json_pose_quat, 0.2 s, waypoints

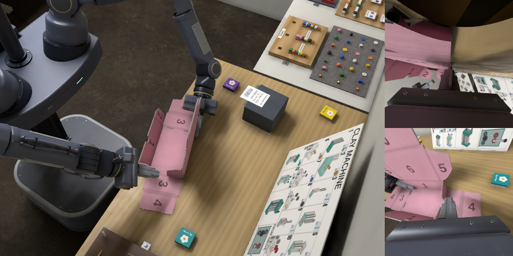R 592 -80 862, 55 53 -65, 57 -80 -17, 0. L 592 141 800, 29 -84 -45, 94 35 -6, 2. Base. Camera 979 -474 1896, -30 47 -83, 84 54 0
{"right": {"position": [0.592, -0.080, 0.862], "rotation": [0.199, -0.874, -0.243, -0.371], "gripper": 0.000}, "left": {"position": [0.592, 0.141, 0.800], "rotation": [0.416, 0.474, 0.708, -0.317], "gripper": 0.002}, "base": [0.000, 0.000, 0.000]}

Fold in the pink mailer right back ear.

{"right": {"position": [0.586, -0.068, 0.877], "rotation": [0.142, -0.882, -0.203, -0.401], "gripper": 0.038}, "left": {"position": [0.591, 0.141, 0.799], "rotation": [0.416, 0.474, 0.708, -0.318], "gripper": 0.000}}
